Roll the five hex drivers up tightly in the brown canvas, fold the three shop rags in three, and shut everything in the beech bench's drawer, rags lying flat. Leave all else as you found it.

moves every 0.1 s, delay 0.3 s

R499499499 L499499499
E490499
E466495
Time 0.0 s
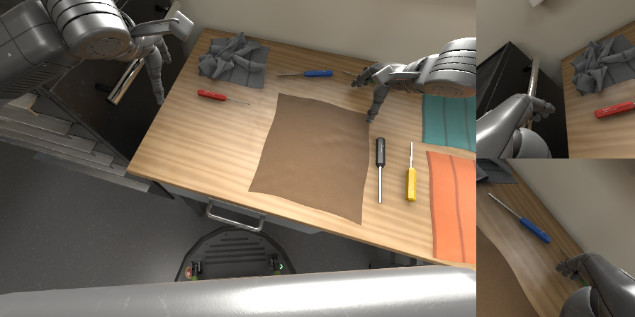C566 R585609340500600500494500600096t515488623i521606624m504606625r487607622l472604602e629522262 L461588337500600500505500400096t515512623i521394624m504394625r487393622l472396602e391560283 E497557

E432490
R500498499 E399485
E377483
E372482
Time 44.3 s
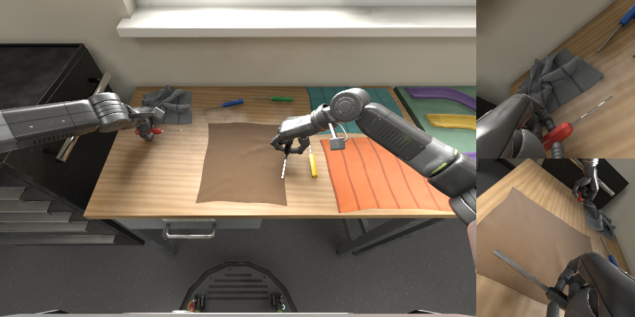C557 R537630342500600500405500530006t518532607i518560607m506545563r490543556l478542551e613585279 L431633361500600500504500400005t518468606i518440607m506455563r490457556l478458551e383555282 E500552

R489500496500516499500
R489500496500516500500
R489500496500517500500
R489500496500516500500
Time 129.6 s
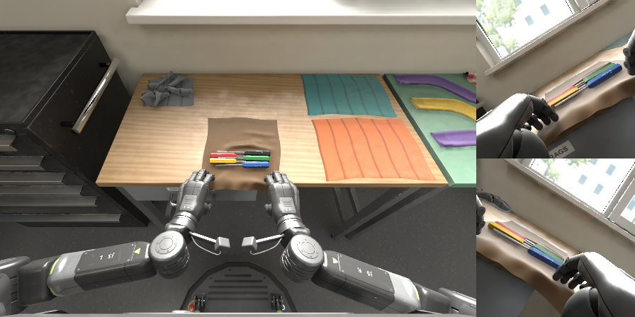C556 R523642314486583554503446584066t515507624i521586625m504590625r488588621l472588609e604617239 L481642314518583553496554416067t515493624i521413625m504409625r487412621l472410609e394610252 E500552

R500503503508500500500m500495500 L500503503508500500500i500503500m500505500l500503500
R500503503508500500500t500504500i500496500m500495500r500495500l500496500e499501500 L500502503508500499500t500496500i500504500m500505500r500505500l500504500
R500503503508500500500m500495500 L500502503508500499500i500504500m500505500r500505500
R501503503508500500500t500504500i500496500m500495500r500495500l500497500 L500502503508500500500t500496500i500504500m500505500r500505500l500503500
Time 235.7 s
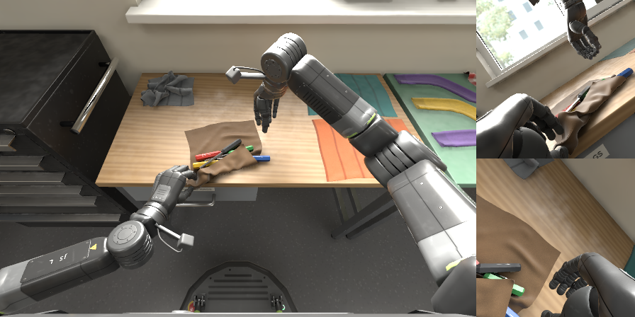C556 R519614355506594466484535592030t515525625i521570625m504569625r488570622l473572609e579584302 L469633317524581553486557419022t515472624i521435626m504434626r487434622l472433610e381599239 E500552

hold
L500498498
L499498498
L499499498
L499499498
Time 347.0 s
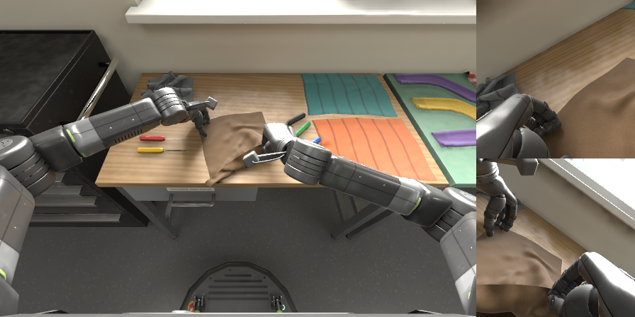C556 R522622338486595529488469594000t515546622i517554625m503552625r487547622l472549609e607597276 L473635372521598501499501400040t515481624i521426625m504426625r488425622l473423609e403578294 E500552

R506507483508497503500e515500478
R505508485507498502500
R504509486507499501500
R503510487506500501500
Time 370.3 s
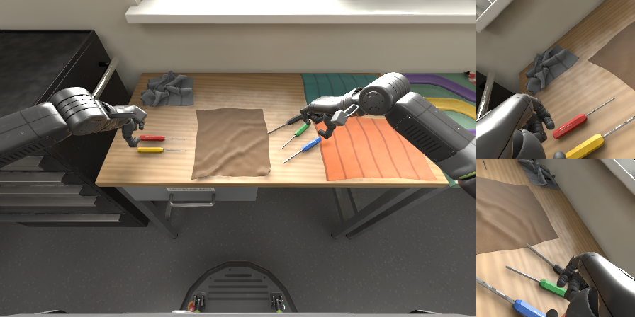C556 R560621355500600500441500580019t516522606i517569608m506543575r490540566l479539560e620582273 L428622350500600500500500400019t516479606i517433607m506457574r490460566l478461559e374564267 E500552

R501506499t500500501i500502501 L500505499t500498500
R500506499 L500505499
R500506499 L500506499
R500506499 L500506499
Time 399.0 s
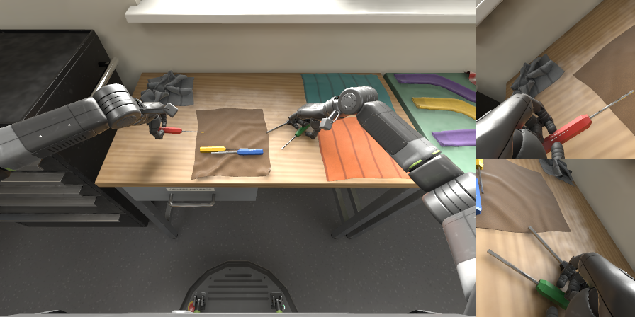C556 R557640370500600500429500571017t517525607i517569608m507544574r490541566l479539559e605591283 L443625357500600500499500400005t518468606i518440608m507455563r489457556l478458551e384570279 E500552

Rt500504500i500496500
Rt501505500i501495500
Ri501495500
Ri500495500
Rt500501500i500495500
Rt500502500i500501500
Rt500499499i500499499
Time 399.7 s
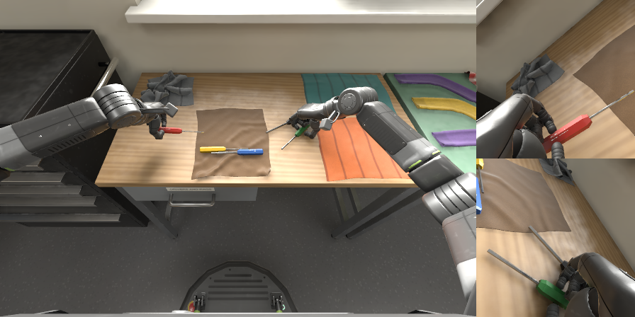C556 R557640370500600500429500571010t518529607i518564608m507544574r490541566l479539559e605591283 L443625357500600500499500400005t518468606i518440608m507455563r489457556l478458551e384570279 E500552

Rt500502498i501496498m500500499r500500498l500500499
R500500500t500505497i501492497m500500497r500500497l500500497
R500500500t500506497m500500497l501500497
R500500499t501507497i501493497m500500497r500500497
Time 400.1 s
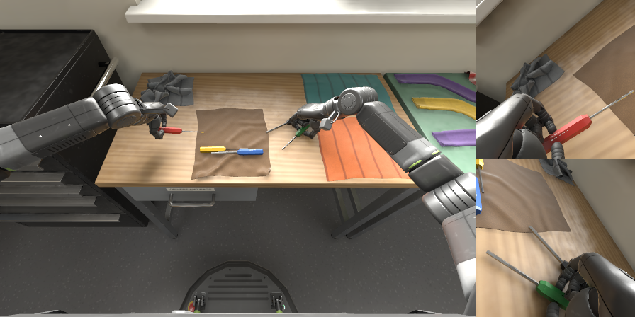C556 R557640370500600500429500571009t518530607i518563608m507544574r490541566l479539559e605591283 L443625357500600500499500400005t518468606i518440608m507455563r489457556l478458551e384570279 E500552

R500501499t501507498m500500497r500500497l501501498
Ri501493498m500500497l500500498
Rm500500497r500500497l500500498
Rm500500497l500500498
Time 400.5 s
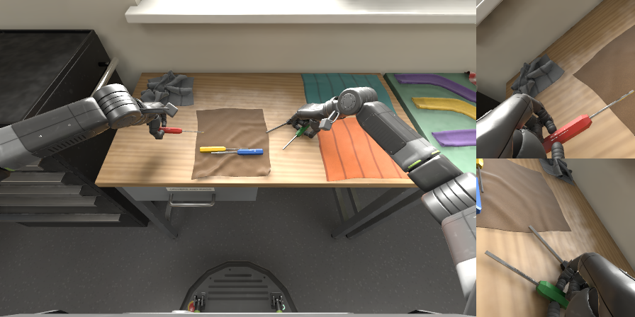C556 R557640370500600500429500571006t518532605i518560607m507544570r490541562l479539556e605591283 L443625357500600500499500400005t518468606i518440608m507455563r489457556l478458551e384570279 E500552

R501502499m500500497r500501497l500501498
hold
Rm500501498r499501498l500501498
hold
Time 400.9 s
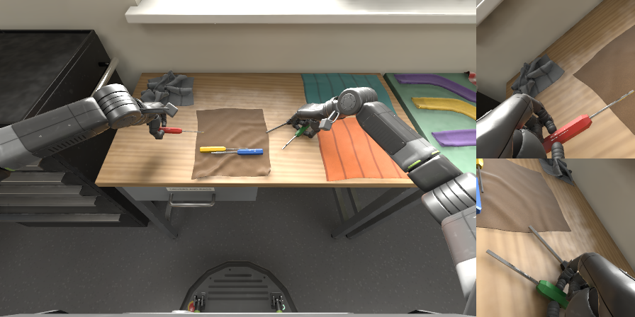C556 R557640370500600500429500571006t518532606i518560607m507544566r491540559l479540554e605591283 L443625358500600500499500400005t518468606i518440608m507455563r489457556l478458551e384570280 E500552

R500499499500500500500
Rm500500499r500501499l500501499
R500498499
R501495499
R500492499
R500489499
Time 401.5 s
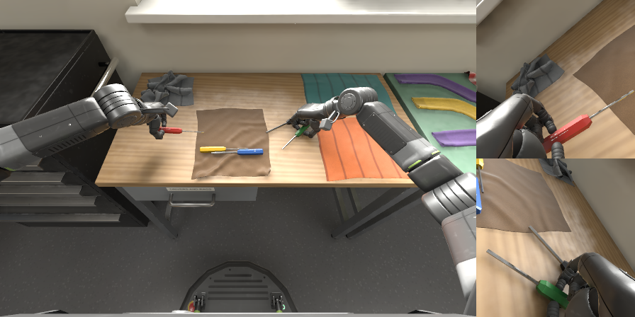C556 R557640370500600500429500571006t518532606i518560607m507545563r490542556l478542551e605591283 L443625357500600500499500400005t518468606i518440608m507455563r489457556l478458551e384570280 E500552

R500489499
R501490499
R500491499
R500492499
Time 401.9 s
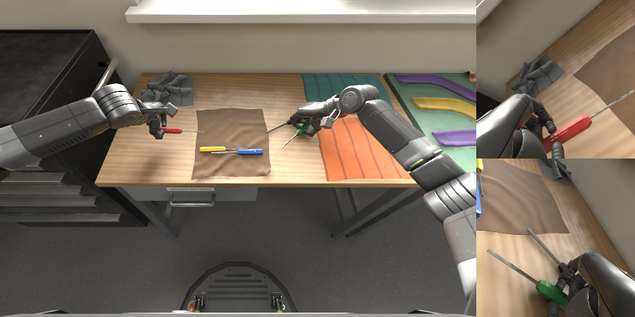C556 R557637370500600501429500571006t518532606i518560608m507545563r490542556l478542551e606590283 L443625357500600500499500400005t518468606i518440608m507455563r489457556l478458551e384570279 E500552

hold
R500497499
hold
hold
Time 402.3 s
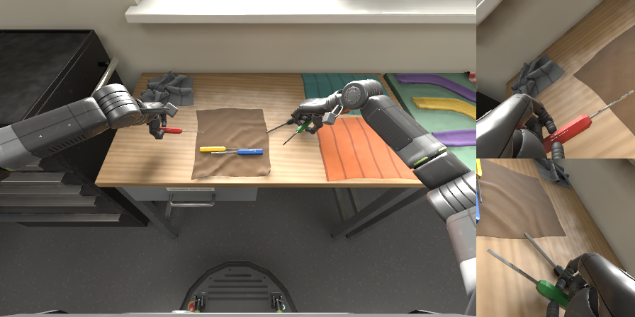C556 R557634370500600500429500571006t518532606i518560608m507545563r490542556l478542551e606589283 L443625357500600500499500400005t518468606i518440608m507455563r489457556l478458551e384570279 E500552

hold
R497497498
R493494496
R488489493
R484486490499501500500
R480487489499504499500
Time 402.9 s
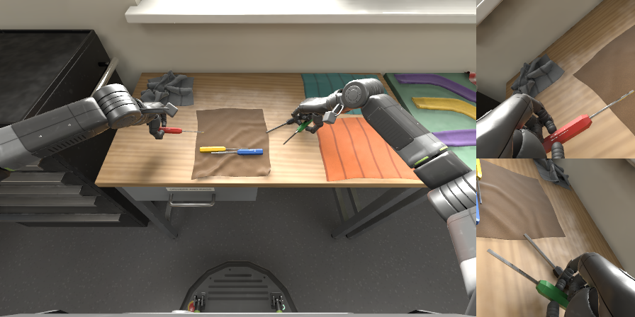C556 R556633370500600500429500571006t518532606i518560608m507545563r490542556l478542551e606589283 L443625357500600500499500400005t518468606i518440608m507455563r489457556l478458551e384570279 E500552

R476490490498507498500
R474495490496510497500
R474498490495513497500
R474500490495515496500
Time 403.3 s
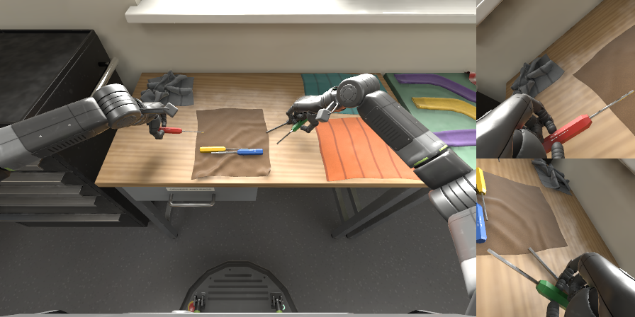C556 R550629366500600500431501573006t518532606i518560608m507545563r490542556l478542551e606588283 L443625357500600500499500400005t518468606i518440608m507455563r489457556l478458551e384570279 E500552

R474500490495515496500
R473499491495515497500
R474499491495515498500
R475500491495515498500
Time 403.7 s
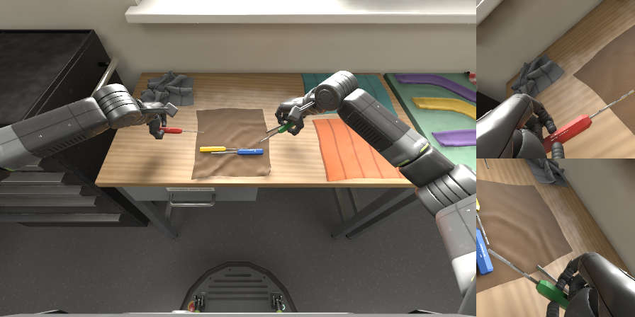C556 R538628362505600492448510585006t518532606i518560608m507545563r490542556l478542551e599590288 L443625357500600500499500400005t518468606i518440608m507455563r489457556l478458551e384570279 E500552

R475500490495515497500
R474500490494515498500
R475500491494515499500
R475500491494515499500e474499511
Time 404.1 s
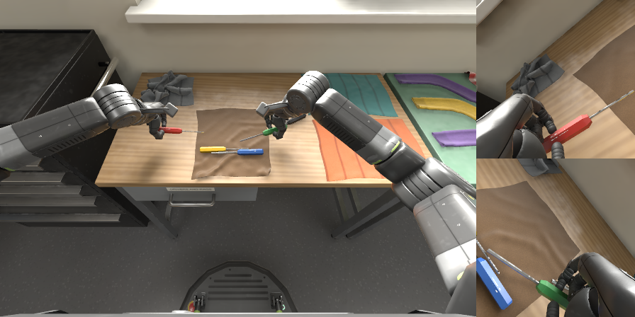C556 R527629358505598483468518593006t518532606i518560608m507545563r490542556l478542551e589591293 L443625357500600500499500400005t518468606i518440608m507455563r489457556l478458551e384570279 E500552

R476501491494514499500
R480502492495512499500
R486505494497509500500
R493507496498505500500
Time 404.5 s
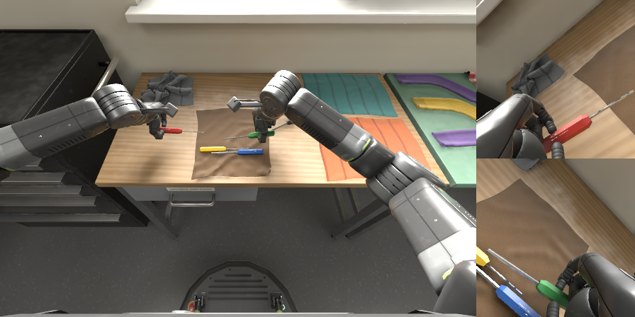C556 R516629354503596473490527596006t518532606i518560608m507545563r490542556l478542551e579592297 L443625357500600500499500400005t518468606i518440608m507455563r489457556l478458551e384570279 E500552

R498510498499502500500
R500510499
R500509499
R500507499
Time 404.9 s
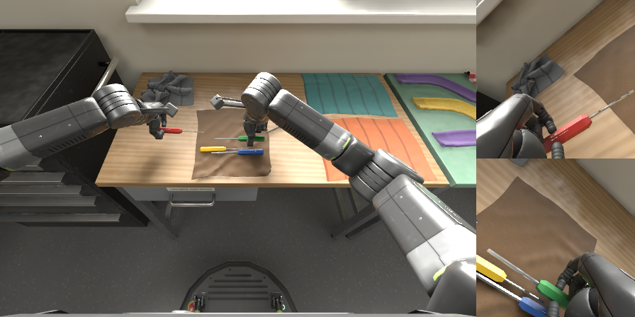C556 R511631352500595469501531595006t518532606i518560608m507545563r490542556l478542551e574593298 L443625357500600500499500400005t518468606i518440608m507455563r489457556l478458551e384570279 E500552

R501505499
R501503499
R501502499
hold
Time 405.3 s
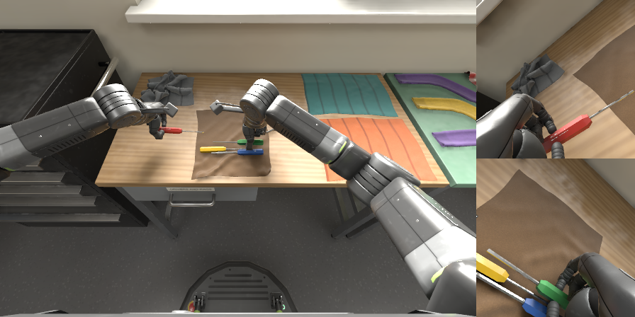C556 R510636352500595469501531595006t518532606i518560608m507545563r490542556l478542551e573595297 L443625357500600500499500400005t518468606i518440608m507455563r489457556l478458551e384570279 E500552

hold
hold
hold
R501499499
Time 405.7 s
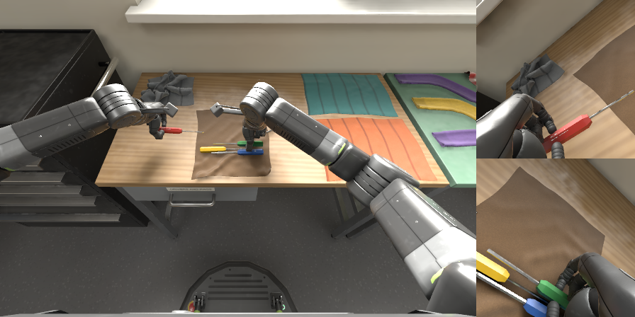C556 R510637352500595469501531595006t518532606i518560608m507545563r490542556l478542551e573595296 L443625357500600500499500400005t518468606i518440608m507455563r489457556l478458551e384570279 E500552

hold
R501500498t500505498i501494498r500501500
Rt500502499i500498499r500501500
Rt500499500i500501500r500499500
Rt500498500r500499500
R501500499t500498500i500501500
Rt500497500i500502500
Rt500496500i500503500
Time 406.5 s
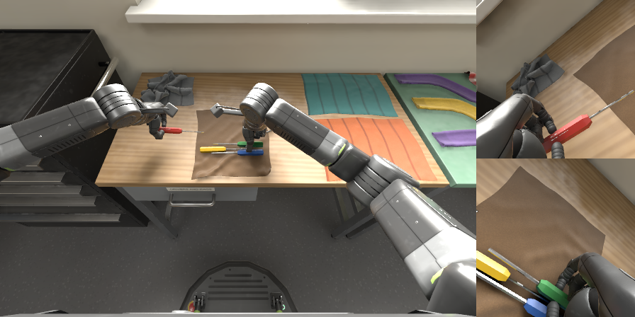C556 R510637351500595469501531595008t518531607i518562608m507545563r490542556l478542551e574595296 L443625357500600500499500400005t518468606i518440608m507455563r489457556l478458551e384570279 E500552

R501499499
hold
hold
Rt500501500
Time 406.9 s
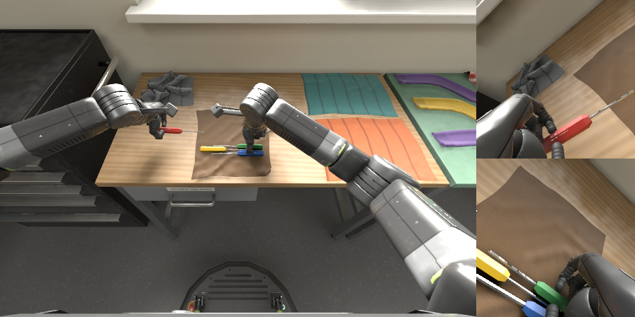C556 R510637351500595469501531595014t518527607i518565608m507545563r490542556l478542550e574595296 L443625357500600500499500400005t518468606i518440608m507455563r489457556l478458551e384570279 E500552

hold
hold
Rm500500501l500500501
Ri499501500m500499505r500499502l500499501
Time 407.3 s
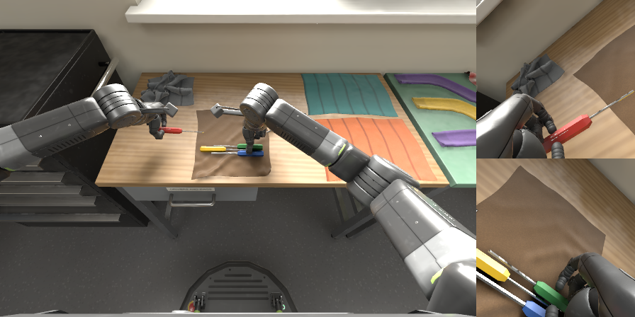C556 R510637351500595469501531595013t518527607i518565608m507545563r490542556l478542550e574595296 L443625357500600500499500400005t518468606i518440608m507455563r489457556l478458551e384570279 E500552

Rt499501500m500499506r500499506l501498505
Rm500500506r500499505l501498506
R501497499m499500506
R501495500m499500505r500500502l500499504
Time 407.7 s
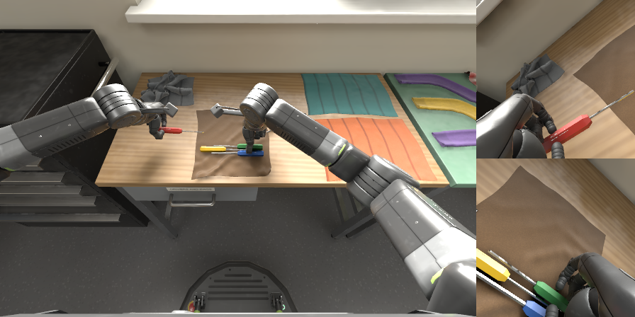C556 R510637351500595469501531595013t518527607i517566608m507544567r490541559l478541553e574595296 L443625357500600500499500400005t518468606i518440608m507455563r489457556l478458551e384570279 E500552

R501492501r500500502
R500489501r500500502
R500486501r500500502
R501485502t500497500i500502499m500500501r500500502
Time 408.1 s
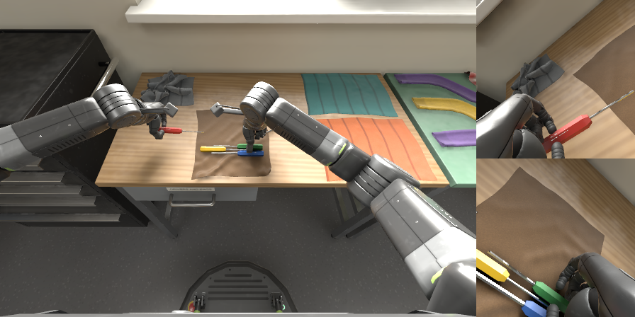C556 R510636352500595469501531595012t517528607i517566608m506544573r490541563l478539559e574595297 L443625357500600500499500400005t518468606i518440608m507455563r489457556l478458551e384570279 E500552

R505486504501499500500r500500502 L504499499
R510488507502497500500 L509499499498499501500
R520490512504494500500i500501500 L518501498495499501500
R528493517506490501500 L525502498494500500500
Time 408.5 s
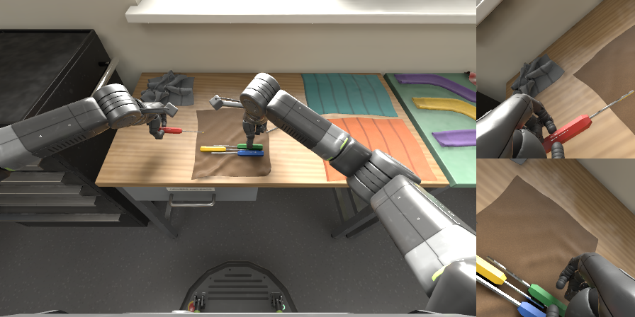C556 R511630353500595469500531595015t517526606i517568608m506544574r490541565l478539559e574593298 L444625357500600500499500400005t518468606i518440608m507455563r489457556l478458551e384570280 E500552

R534494521507488501500 L531503498492500500500
R536495522508488501500 L534502498491500500500
R537495523508488502500 L536502498491500500500
R537496522508487502500e527492492 L535503497491500501500
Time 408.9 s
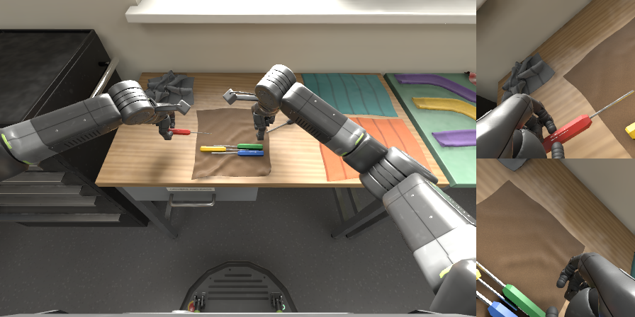C556 R519628359503597475490525596016t517525607i517569607m506544574r490541566l478539559e579591298 L451626357500600493500493400005t518468606i518440608m507455563r489457556l478458551e389571284 E500552

R537495522508487502500 L534504497491500501500
R537495522508488503500 L533504498492500500500e529500519
R536496522507488503500 L528505498493500500500
R533497520507488503500 L520507498495500500500
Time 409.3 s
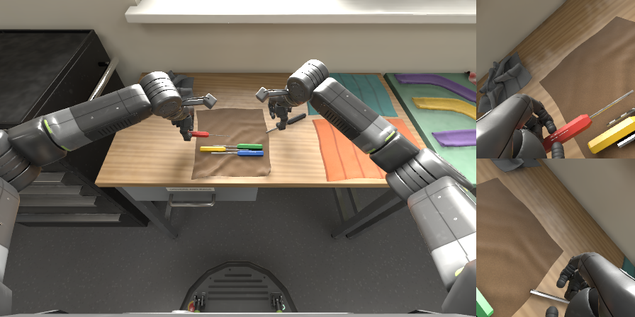C556 R534626369504599487472513595016t517525607i517569607m506544574r490541566l478539559e590588294 L465628355499598479500479402005t518468606i518440608m507455563r489457556l478458551e400573293 E500552

R525500516506491503500 L511510498497500500500
R518506510504494502500 L504512498
R508510505 L500511499
R503513501 L499509500
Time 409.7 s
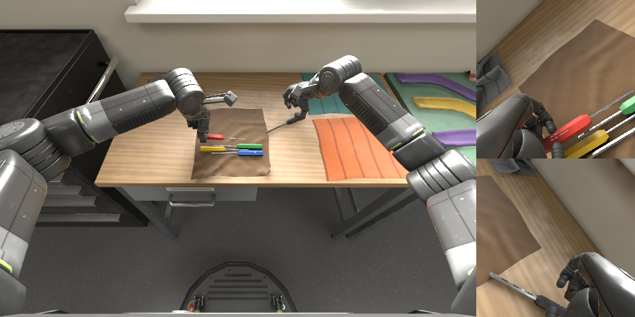C557 R550625380500600498454502589016t517525607i517569607m506544574r490541566l478539559e598586291 L476631354499595469500469405005t518468606i518440608m507455563r489457556l478458551e411574300 E500552

R499515499 L499507500
R499515498 L499505499
R499513498 L500503499
R500511499 L500502499
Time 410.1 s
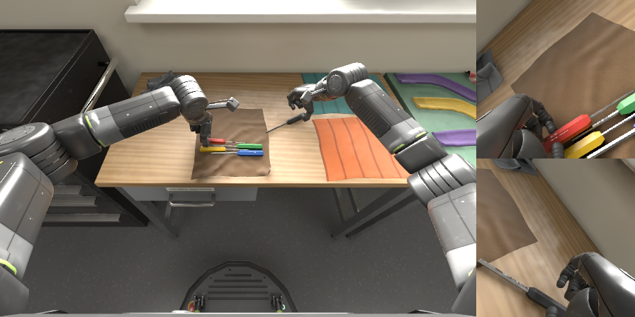C557 R552630381500600500452500588016t517525607i517569607m506544574r490541566l478539559e598587290 L477635355499595469500469405005t518468606i518440608m507455563r489457556l478458551e412576300 E500552

R500509499
R499508499
R499506499
R499503499
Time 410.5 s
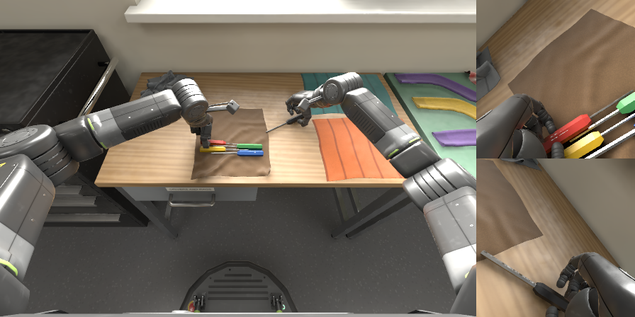C557 R552637381500600500452500588016t517525607i517569607m506544574r490541566l478539559e597590289 L476637354499595469500469405005t518468606i518440608m507455563r489457556l478458551e412577299 E500552

R500500499
hold
hold
R500499499
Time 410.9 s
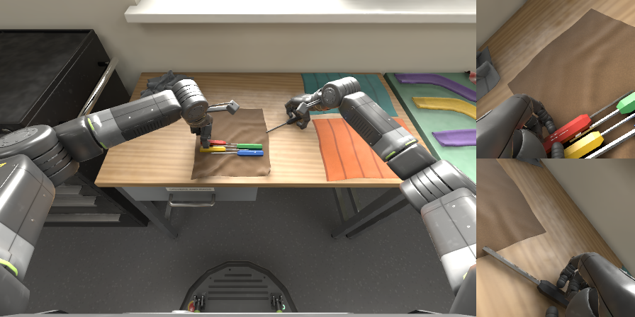C557 R552639381500600500452500588016t517525607i517569607m506544574r490541566l478539559e596590289 L476637354499595469500469405005t518468606i518440608m507455563r489457556l478458551e412577299 E500552

R500500499
hold
R499500500
R499500500
R500500499
R500500499
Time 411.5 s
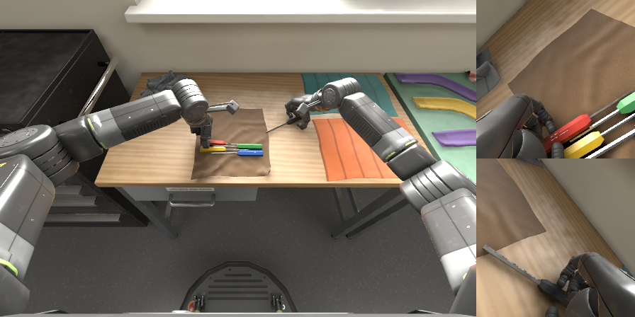C557 R552639381500600500452500588016t517525607i517569607m506544574r490541566l478539559e596591289 L476637354499595469500469405005t518468606i518440608m507455563r489457556l478458551e412577299 E500552

hold
hold
Rt500503500i500497500
Rt500505500i500495500
